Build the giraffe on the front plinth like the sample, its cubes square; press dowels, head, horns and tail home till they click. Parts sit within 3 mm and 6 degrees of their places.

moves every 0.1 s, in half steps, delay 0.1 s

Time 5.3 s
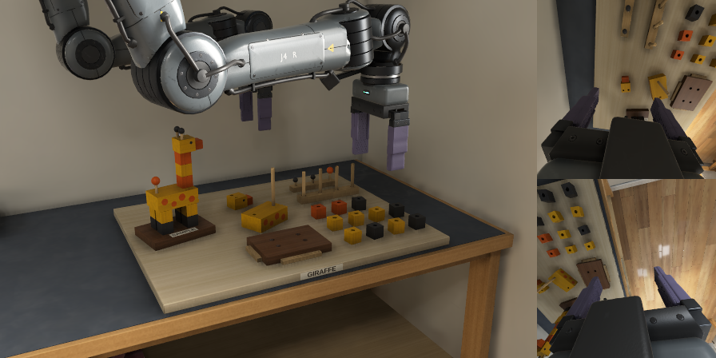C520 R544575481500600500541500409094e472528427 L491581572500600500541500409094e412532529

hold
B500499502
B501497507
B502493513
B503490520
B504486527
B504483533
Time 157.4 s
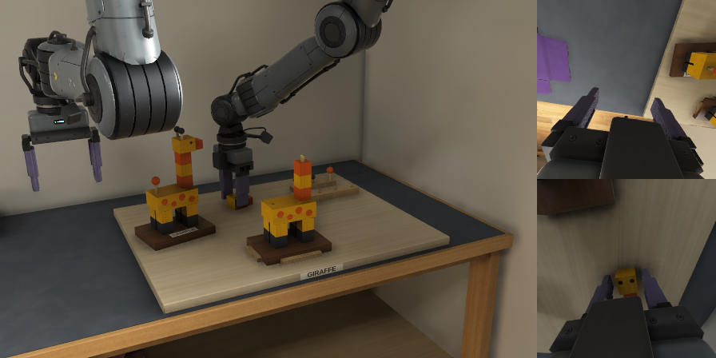C520 R477625564500600499439501579049e535522514 L409586489500600500592500540094e460532414

hold
hold
R500498500500500500484
R500500500
hold
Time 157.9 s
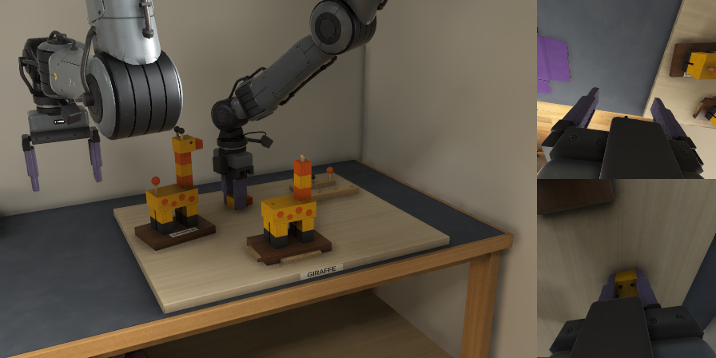C520 R477627564500600499439500579034e533521515 L409586489500600500592500540094e460532414

hold
hold
hold
R507486490
R517470477500502500500
R529454461500506500500
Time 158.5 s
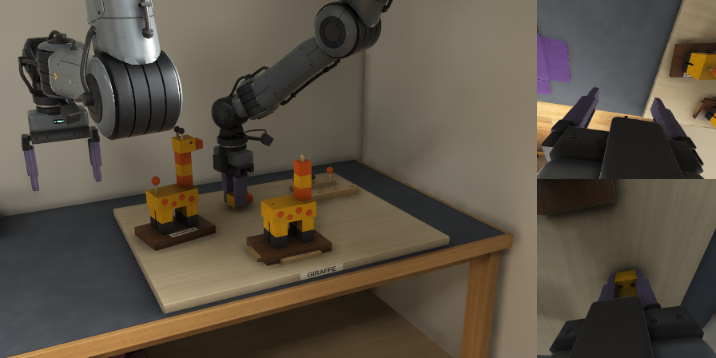C520 R478624563500600500439500579033e535523513 L409585489500600500591500540094e460532414

R534438454500508500500
R539426450500508500500
R542422447500510500500
R543420445498512499500
R540420446498512499500
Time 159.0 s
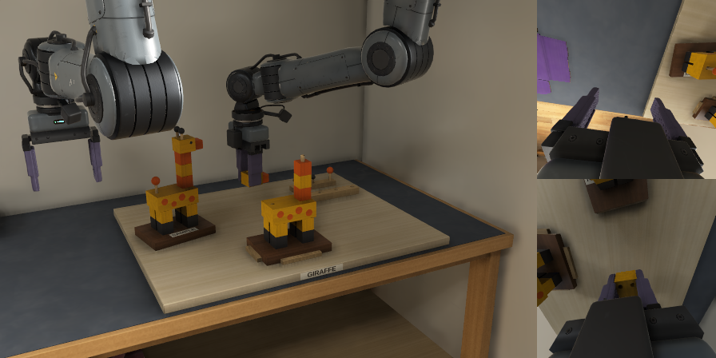C520 R487608551499600500444499583033e553533494 L409586489500600500591500540094e460532414

R540420446498510499500
R543420445499510497500
R544424443499512497500
R545428441500512500500e537494434
R546436440500510500500e540492437
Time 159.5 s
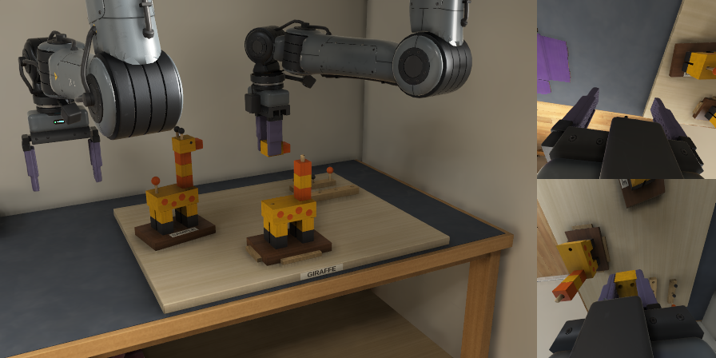C520 R500585535500600500454500589033e563534474 L409586489500600500592500540094e460532414

R545448441498506499500e539490445
R534466456498504499500e532490460
R521484470e523492473
R511496485500502500500e512496488
R504500495e503498495
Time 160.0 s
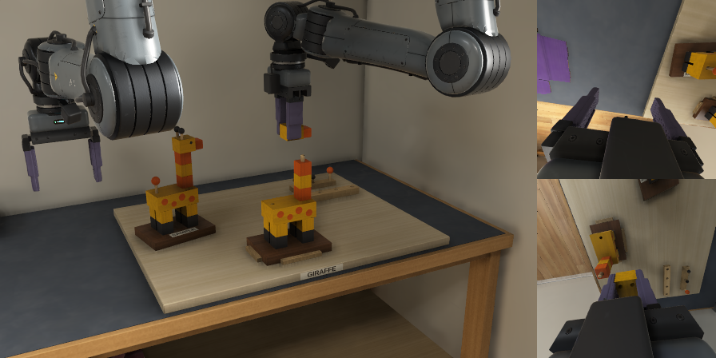C520 R509575523500600500459500591033e572532461 L409586489500600500591500540094e460532414

hold
hold
hold
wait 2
R505500485
R513502468
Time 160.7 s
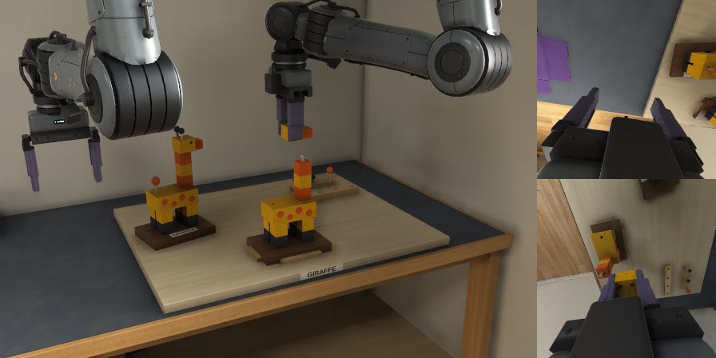C520 R509575523500600500459500591033e573531460 L409586489500600500592500540094e460532414

R520506452
R523510447500502500500
R517516459
R510522478
R502522492
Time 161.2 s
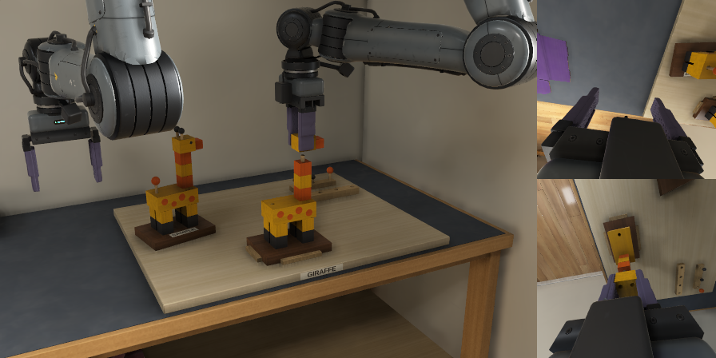C520 R514578511500600500460500592033e584528455 L409586489500600500592500540094e460532414

R502518496
R503514499
R503510499
R501508498
hold
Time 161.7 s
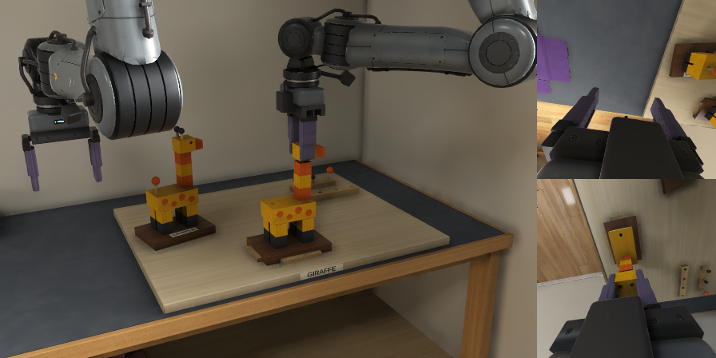C520 R514581511499600500460500592033e586527456 L409586489500600500592500540094e460532414

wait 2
R500508500
R500510500
R503514499
R503520497
R503518497498500499500
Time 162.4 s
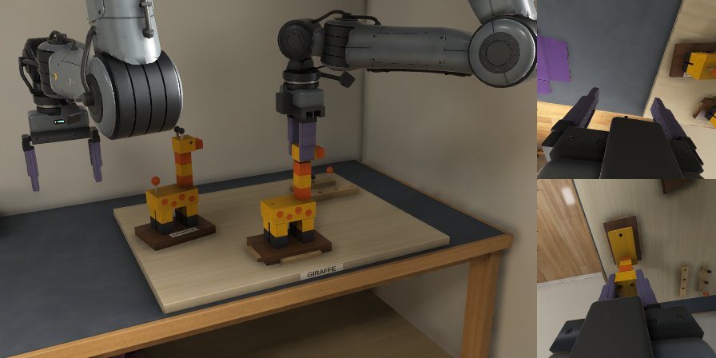C520 R514582511499600500460500592033e586527456 L409586489500600500592500540094e460532414

hold
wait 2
R501506498
R500500500500500500513
hold
hold
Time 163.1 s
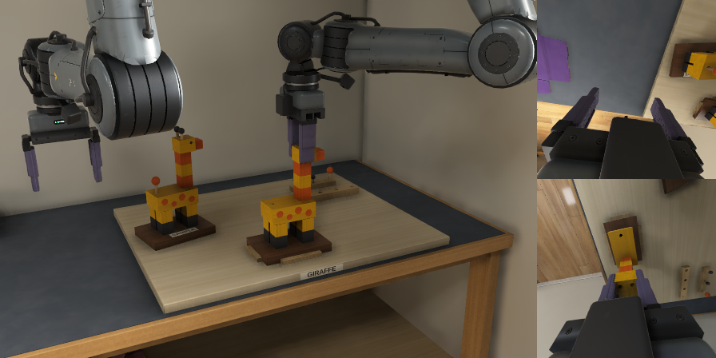C520 R514583511499600500460500592033e585528456 L409586489500600500591500540094e460532414

hold
hold
R500498500
hold
hold
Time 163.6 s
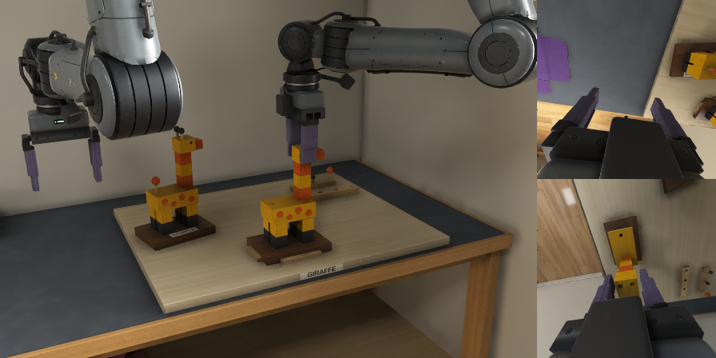C520 R514582511499600500460500592046e585527456 L409585489500600500592500540094e460532414

hold
R500480500
R502458501500500500480
R505452504500502500500
R509460513500506500500
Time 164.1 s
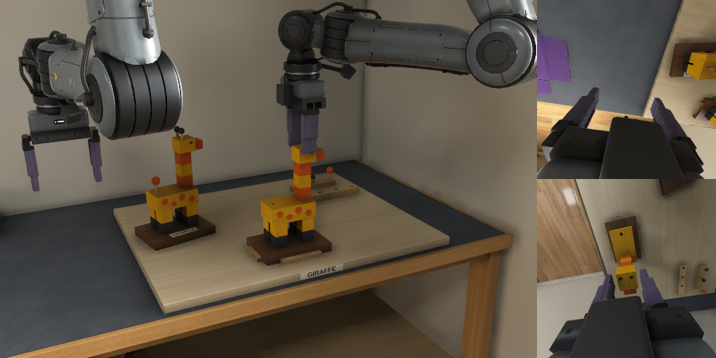C520 R514576511499600500460500592046e584527454 L409586489500600500592500540094e460532414

R527478537500516500500
R545496560499528497500
R551516579499540497500
R546530590500546500500
R538542595502550501500
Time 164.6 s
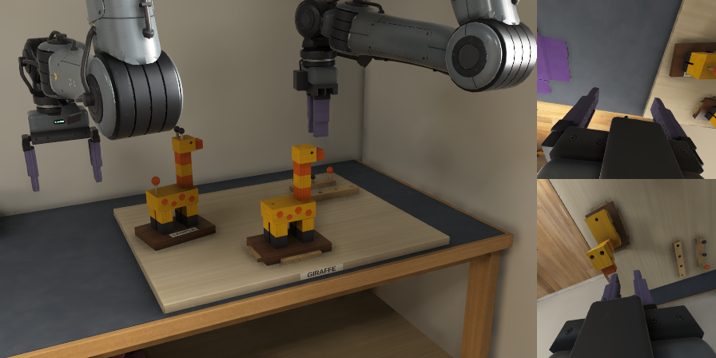C520 R524575526500600499484501599026e577528452 L409586489500600500591500540094e460532414

R531550596503554499500
R524554595501556498500
R516558593501558498500
R507560594501558498500
R501560593501558498500
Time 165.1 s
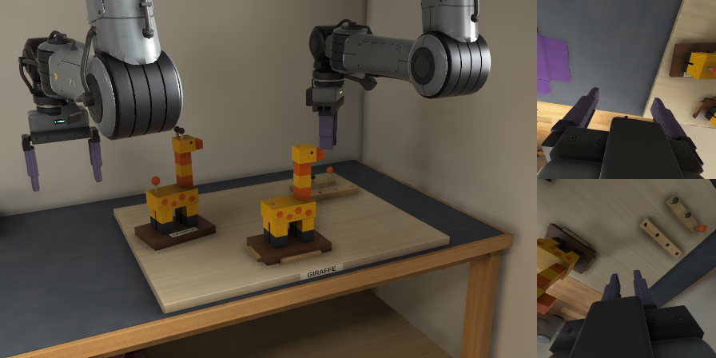C520 R531589551499600499536501593026e567533466 L409585489500600500592500540094e460532414

R492560593503556499500
R481558593503554499500
R470556592501554498500
R459550589501552498500
R450540580502544501500
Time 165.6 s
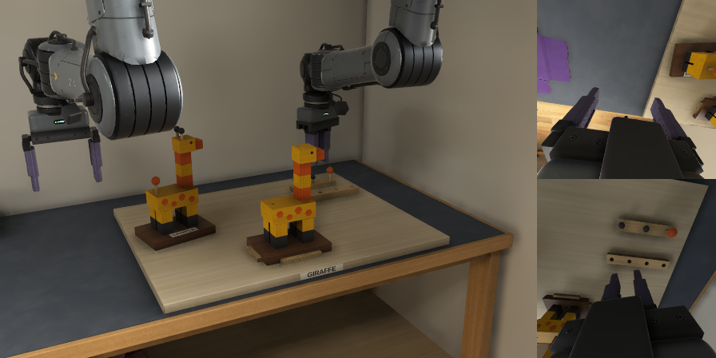C520 R526605576500600499578501563026e556533490 L409586489500600500592500540094e460532414

R446532568502536501500
R454520547501526498500
R468508527501516498500
R486504511
R497502503
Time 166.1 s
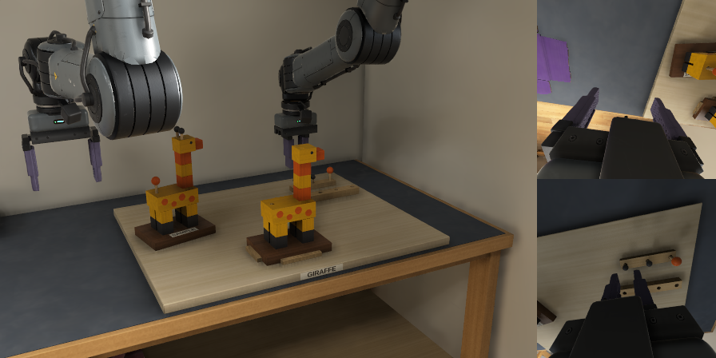C520 R515611590500600499591500541026e544526510 L409585489500600500592500540094e460532414

hold
hold
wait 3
R498526499
R498550499500500500491
R498552499
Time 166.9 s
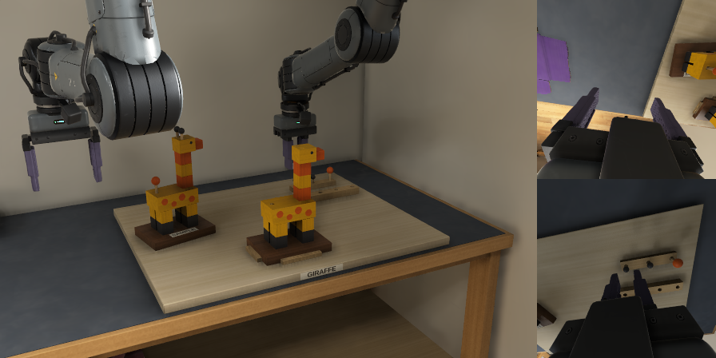C520 R514614590500600499591500541026e543526512 L409586489500600500591500540094e460532414

R499540502
R501522503
hold
R500500500
R500500500500500500483
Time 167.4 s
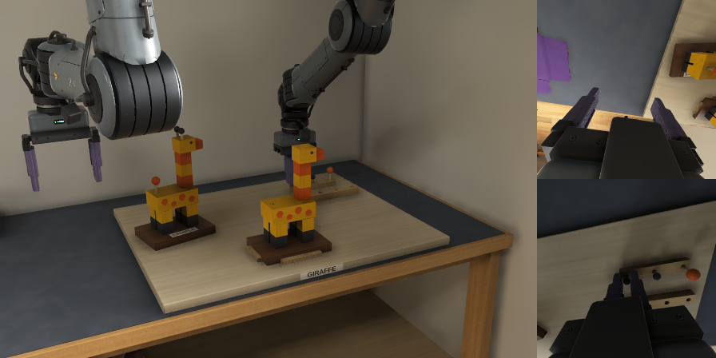C520 R514623590500600499591500540017e541523517 L409586489500600500592500540094e460532414

R500500500
hold
hold
hold
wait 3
Re512504499
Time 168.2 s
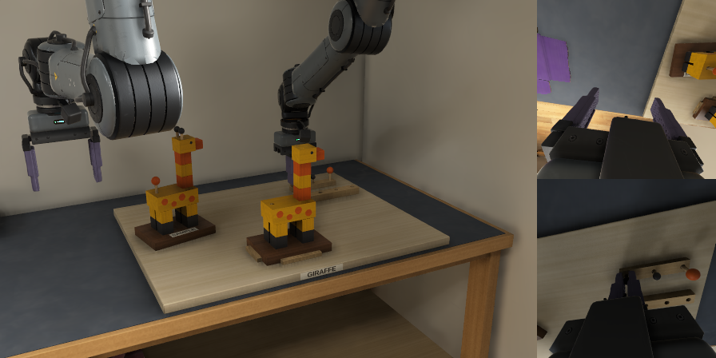C520 R514623590500600499591500540010e541523517 L409586489500600500592500540094e460532414

R500490500
R502468501
R501452498
R505448494
R516450479500500500500
